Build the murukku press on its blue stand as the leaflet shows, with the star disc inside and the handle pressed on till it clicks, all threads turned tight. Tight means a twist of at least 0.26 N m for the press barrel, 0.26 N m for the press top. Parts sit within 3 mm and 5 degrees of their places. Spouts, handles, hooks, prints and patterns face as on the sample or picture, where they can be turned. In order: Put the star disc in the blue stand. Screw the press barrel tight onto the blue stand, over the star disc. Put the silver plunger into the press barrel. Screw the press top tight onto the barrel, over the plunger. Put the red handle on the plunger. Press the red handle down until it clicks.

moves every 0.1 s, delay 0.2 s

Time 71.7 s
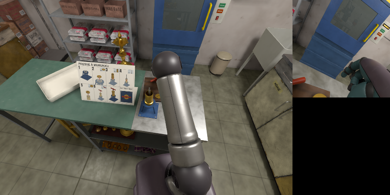C552 R547674439500595532526469591049t515503625i515590626m506544574r490541566l479539560e519573337 E494552

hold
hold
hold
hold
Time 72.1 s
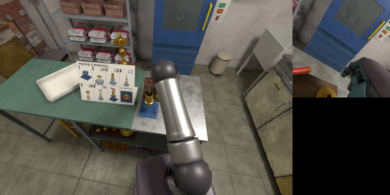C552 R548687443502595531524469592049t515503625i515590626m506544574r490541566l479539560e518585342 E494552

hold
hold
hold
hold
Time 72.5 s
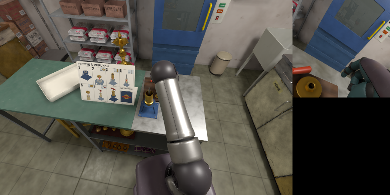C552 R548687443502595531524469592049t515503625i515590626m506544574r490541566l479539560e518585342 E494552

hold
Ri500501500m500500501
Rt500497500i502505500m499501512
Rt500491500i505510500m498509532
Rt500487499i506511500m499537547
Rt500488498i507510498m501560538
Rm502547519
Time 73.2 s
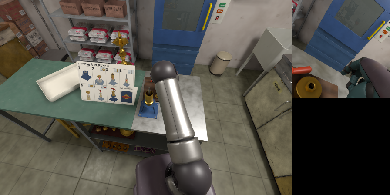C552 R548687443502595531524469592067t515494625i519600626m505552606r490541566l479539560e518585342 E494552

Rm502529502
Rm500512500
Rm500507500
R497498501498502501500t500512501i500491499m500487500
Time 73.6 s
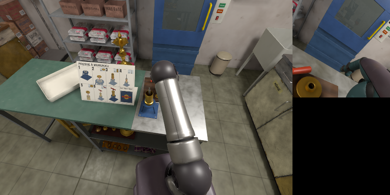C552 R548687443502595531524469592096t515488623i523601626m506603625r490541566l479539560e518585342 E494552

R491498504495505502500i500491500m500489500
R483500508490511504500t500515501m500489500
R476502511484518505500t500505500m500495500
R474506512480523505500t500506500i500497500m500495500
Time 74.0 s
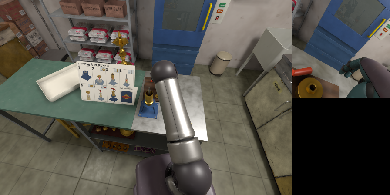C552 R546687444502596528527472592080t515498624i523593626m506594625r490541566l479539560e518585342 E494552

R474510511479524504500t500504500m500495500
R479515507483520503500i500497500
R487519503489513502500t500501500i500501500m500499500
R494521500494507501500t500506500i500499500m500498500r500500499l500500499
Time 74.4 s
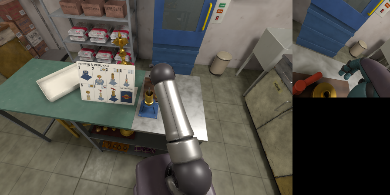C552 R538689447501600508549493587069t515505624i523590626m506589625r490541566l479539560e517589344 E494552

R499520499t500501500i500498500m500499500r500499500l501500500
R501515499t500504500i500499500m500498500
Rt500498500i500498500m500501500r500500501
Rt500498500m500501500
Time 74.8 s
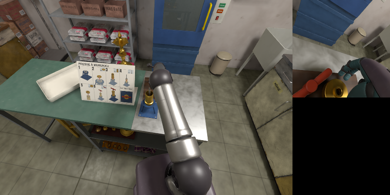C552 R536696448500600500557500582064t515508624i523588626m506587626r490540566l479539559e517598346 E494552

hold
hold
R500500499500499500500t500505500i500497500m500495500
hold
Ri500496500m500495500
